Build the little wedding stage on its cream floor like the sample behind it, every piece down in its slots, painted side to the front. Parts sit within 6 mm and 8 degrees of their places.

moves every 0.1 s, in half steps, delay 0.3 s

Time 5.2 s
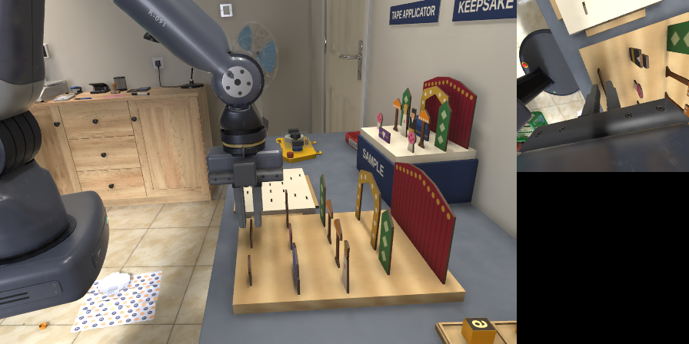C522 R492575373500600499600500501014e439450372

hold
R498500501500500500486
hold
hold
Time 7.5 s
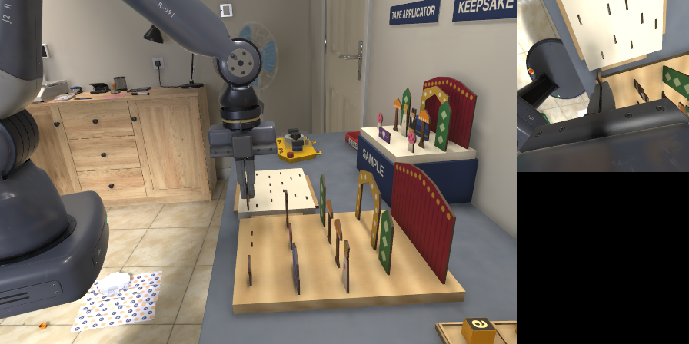C522 R490570393500600498600500501002e435448381

R493510573
R495514555
R497516533
R499516513
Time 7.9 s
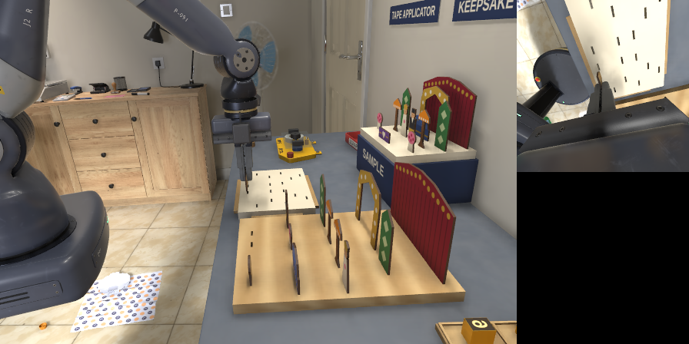C522 R489571414500600498600500501002e436450390

R501510502
R499504498
R499502498
hold
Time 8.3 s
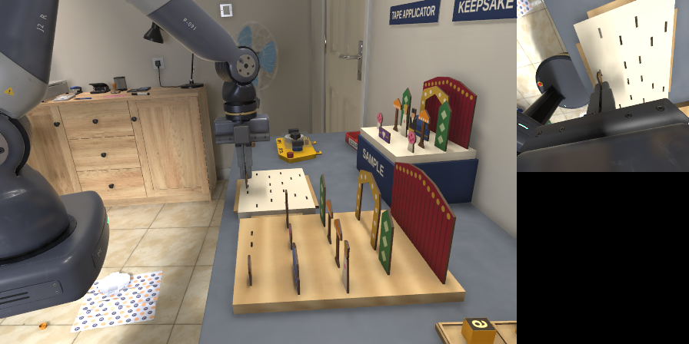C522 R488574423500600499600500501002e439453395

hold
hold
hold
R499500498
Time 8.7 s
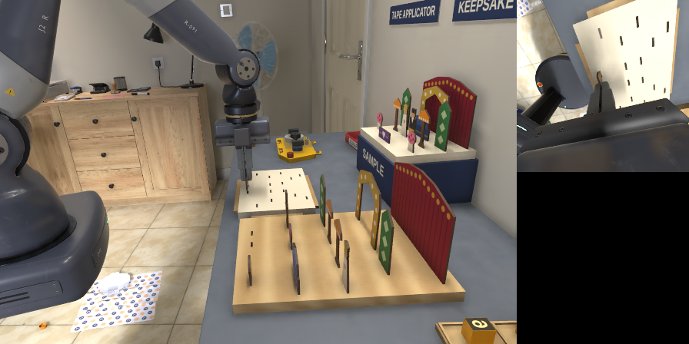C522 R488575423500600499600500501002e439453395

R499504498
R499506498
R501504497
R499502498
R499504498
R499504498
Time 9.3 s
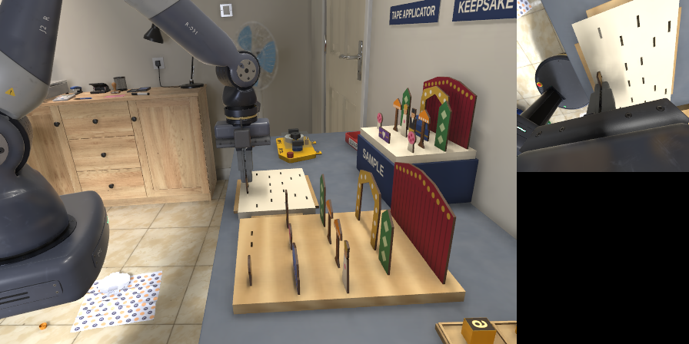C522 R488576423500600499600500501002e440454396

R499504498
R499506498
R499508498
R499508498
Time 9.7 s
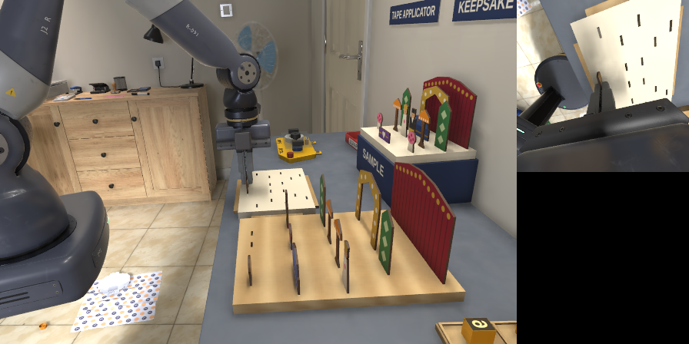C522 R488577423500600499600500501002e440454396

R499508498
R499506498
R500504500
R498502501500500500512
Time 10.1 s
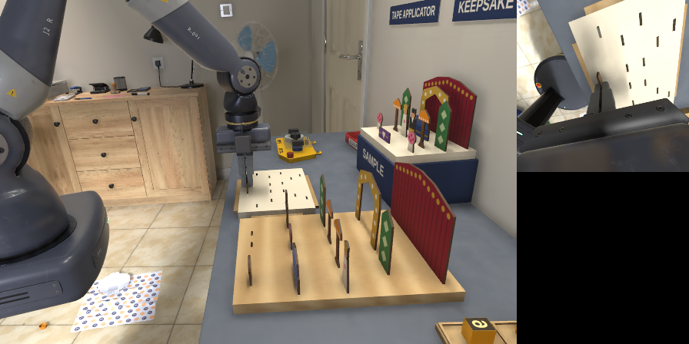C522 R488579422500600499600500501002e441455396

hold
R499500498
hold
hold
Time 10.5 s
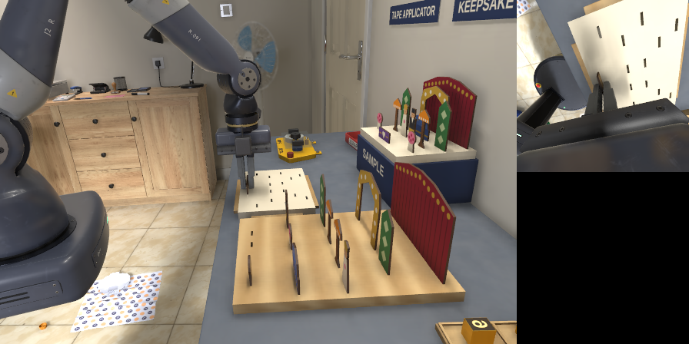C522 R488580423500600499600500501011e442455397

hold
R499484498
R499470498
R499460492
R499460481
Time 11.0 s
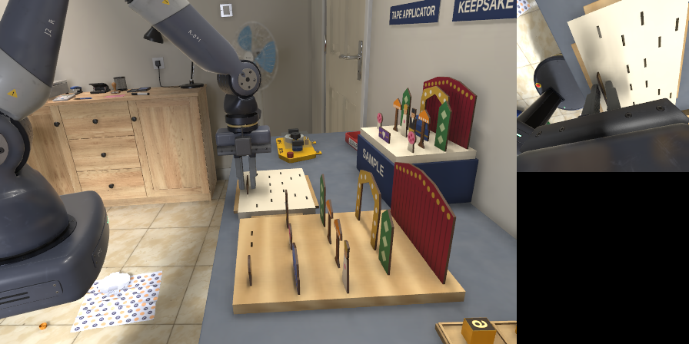C522 R488580422500600499600500501014e442455397

R502466454
R503478427
R504486407
R504490396
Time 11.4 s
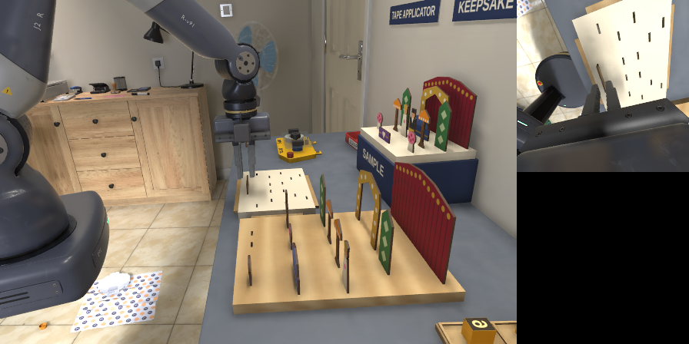C522 R489572420500600499600500501014e438452394

R506494395
R504498396
R504498394
R505498394
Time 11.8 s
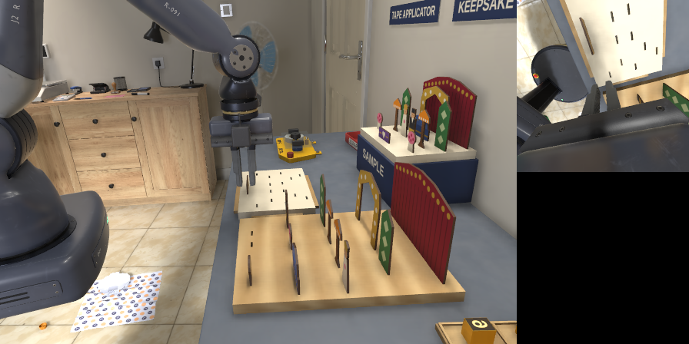C522 R490569399500600499600500501014e434448384

R506500395
R506500395
R505500398
R505500402
